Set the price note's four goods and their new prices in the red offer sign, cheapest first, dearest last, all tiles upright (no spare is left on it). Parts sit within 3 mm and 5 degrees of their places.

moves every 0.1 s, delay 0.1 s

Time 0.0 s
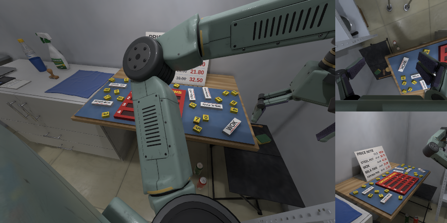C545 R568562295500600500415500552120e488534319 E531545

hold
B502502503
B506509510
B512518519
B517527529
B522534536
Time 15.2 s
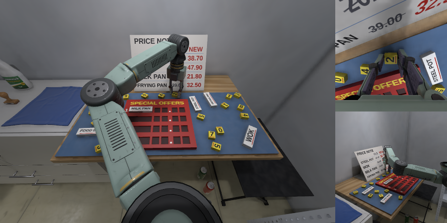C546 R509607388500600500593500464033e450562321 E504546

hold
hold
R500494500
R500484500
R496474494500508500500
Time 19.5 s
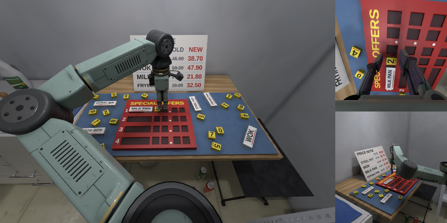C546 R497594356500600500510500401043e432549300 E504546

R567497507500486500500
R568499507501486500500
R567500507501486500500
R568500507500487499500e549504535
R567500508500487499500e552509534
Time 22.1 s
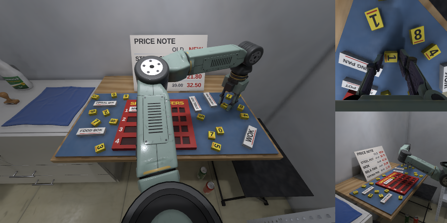C546 R571607364500600500558500418043e486551331 E504546

R500500500500500500460
R500500500500500500460
R500500500500500500460
R500500500500500500462
hold
hold
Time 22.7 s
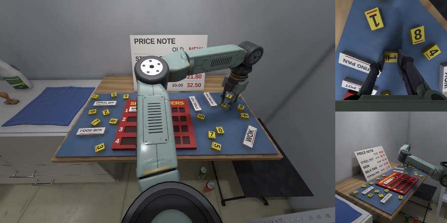C546 R571607364500600500558500418032e486551331 E504546

hold
hold
R500494500
R500484500
R495475499500492500500
R485472498500479500500
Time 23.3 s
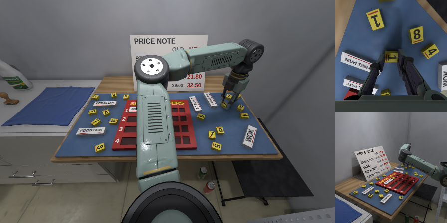C546 R571603363501600500558500419031e486548330 E504546

R472475497500466500500e477493493
R459480495500457500500e465495490
R452489494499453500500e458495486
R448493494499452500500e455498484
R448497493499453500500e457499482
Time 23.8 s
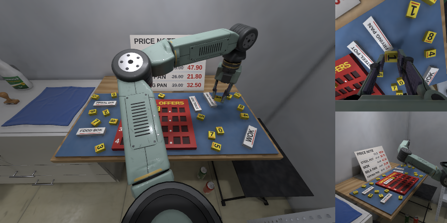C546 R555594362501600501594500465031e473544325 E504546

R447500494499452501500e457501480
R447500493499451501500e459504479
R447500493499451500500e460501475
R447501494499452500500e462494469
R447501494499452500500e464501471
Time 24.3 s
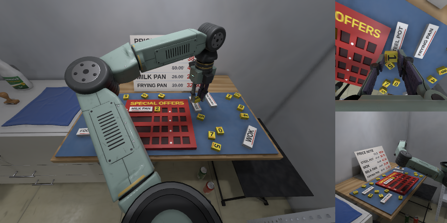C546 R529593359500600501588499547031e450545315 E504546

R447501493499451500500e465506471
R448502493499453500500e469500468
R453504494499457501500e475494467
R459506495500461501500
R473510497500473500500
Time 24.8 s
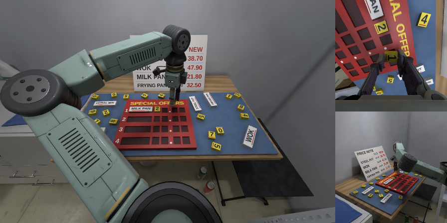C546 R502594356500600500524500597031e433544298 E504546

R487513499500487500500
R497513500
R500510500
R500506500
hold
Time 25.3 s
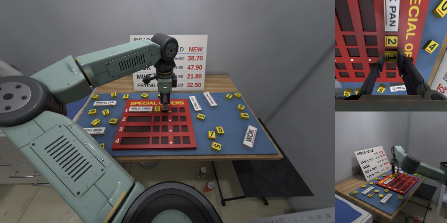C546 R495599355500600500500500600031e429544293 E504546

hold
hold
R500504500
R501508500
R501510500
R500509500
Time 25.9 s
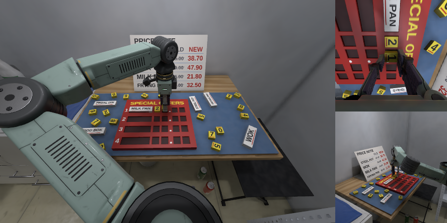C546 R495602355500600500500500600031e429545294 E504546

R500507500
R500505500
hold
hold
R500501500500501500510
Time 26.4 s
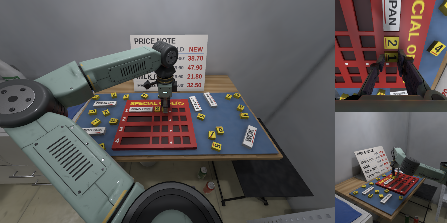C546 R495604355500600500500500600031e429546294 E504546

R500501500500501500507
R500500500500500500500
hold
R500499500
R500493500
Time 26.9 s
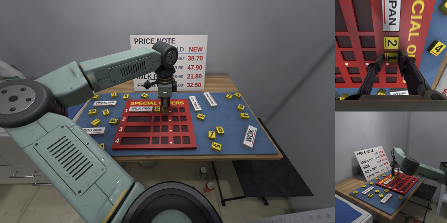C546 R495604355500600500500500600039e429546294 E504546

R498485499
R488478496500501500500
R475476493500502500500
R461479489500502500500
R451486486500502500500e479506466
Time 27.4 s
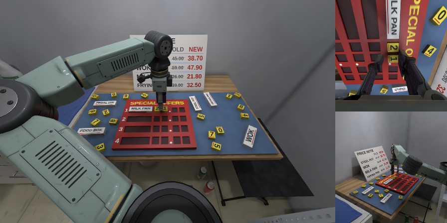C546 R488595353500600501502499600039e427544289 E504546

R446493485499503500500
R445498485499503500500
R445500484500503500500
R444501483500503501500
R444503484500503501500
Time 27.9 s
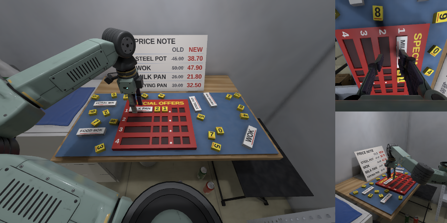C546 R461593345501600501507499600039e417548271 E504546

R446505485499503501500
R454509487
R465512490500502501500e493516481
R480515494e495514490
R493516498
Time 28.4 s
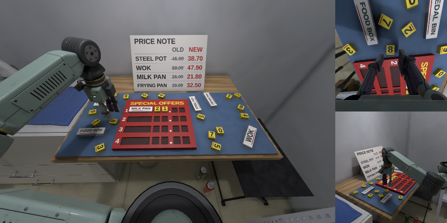C546 R437597339500600501512499599039e411555256 E504546

R500512500
R501508500
R500504500
hold
hold
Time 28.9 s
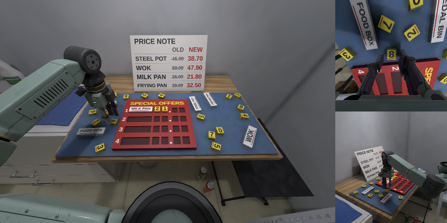C546 R437602339499600500512500599039e410558254 E504546

hold
R500506501
R500512501500501500500
R500514501
R500512500
R500508500
hold
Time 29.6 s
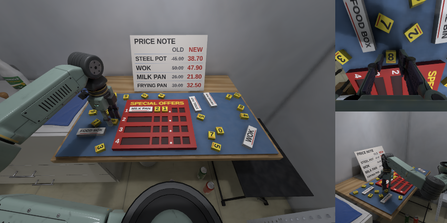C546 R437607339499600500513500599039e410561254 E504546

R500500500
hold
R500500500500500500462
hold
R500500500
hold
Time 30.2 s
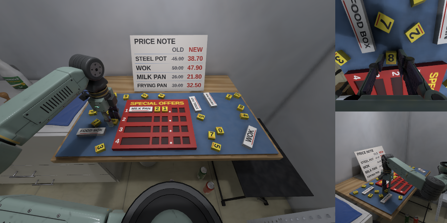C546 R437608339499600500513500599028e410561254 E504546

hold
hold
R500498500
R500489500
R502479501500502500500
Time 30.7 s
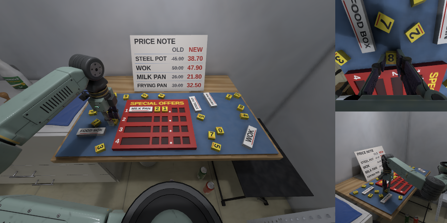C546 R437607339499600500513500599025e410561254 E504546

R514472503500511500500
R528470507500522500500e508479516
R546476511499531500500e511475525
R559484514499535500500e512482535
R565494516500537500500
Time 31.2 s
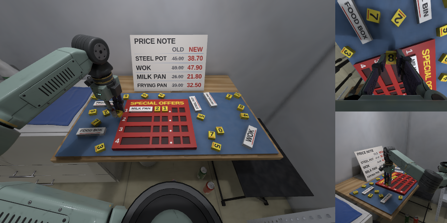C546 R451594342499600500545500590025e414550264 E504546

R565498516500537499500
R566500516500538499500
R566500516500537499500
R567501516500538499500
R565502516500537499500
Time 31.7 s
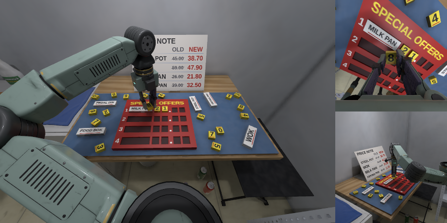C546 R481593349499600500587501549025e421550284 E504546

R556505514501532499500
R544508510501525500500
R524512506501514500500
R509515503
R500513501500500499500
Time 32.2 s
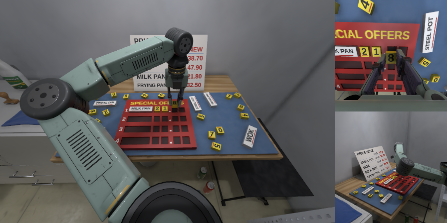C546 R507597355499600500600501500025e434552304 E504546

R499508499
R499504500
R500501500
hold
hold
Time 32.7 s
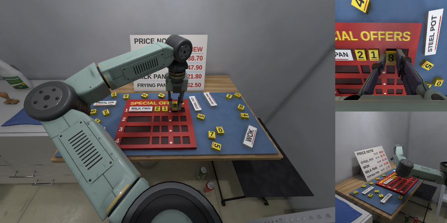C546 R507600355500600500600500500025e434554304 E504546

hold
R499504500500501500500e498506501
R499508500
R500510500
R500509500
R500507500
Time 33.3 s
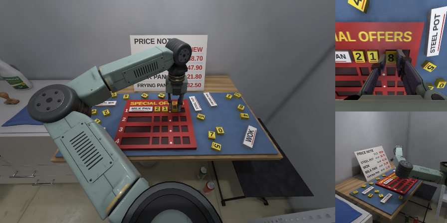C546 R506603355500600500600500499025e433557305 E504546

R500505500
hold
hold
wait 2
R500500500500500500511
hold
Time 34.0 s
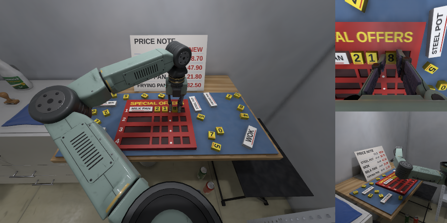C546 R506605355500600500600500499026e433557305 E504546

hold
hold
hold
hold
R500496500
R500490500
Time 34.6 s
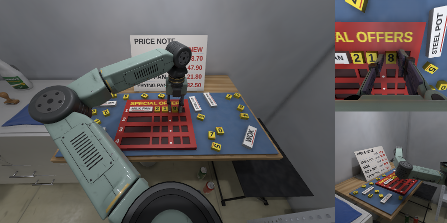C546 R506604355500600500600500500037e433557304 E504546

R506482496500508500500
R518475489500522500500
R533476480500536500500
R544483473500543500500
R553490467500549500500e527491521
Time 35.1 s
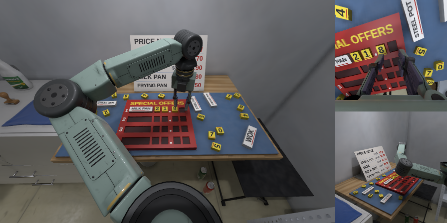C546 R518594348500600500590500457037e439554309 E504546

R555496466500549500500e530489521
R556500465500550500500
R554504466499549500500
R549507469499545500500
R541511474500538499500
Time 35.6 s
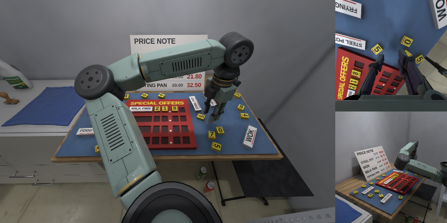C546 R545594330499600500526500403037e458552322 E504546

R527514483500526499500
R512516493500513499500
R503515499
R499511501
R499506500
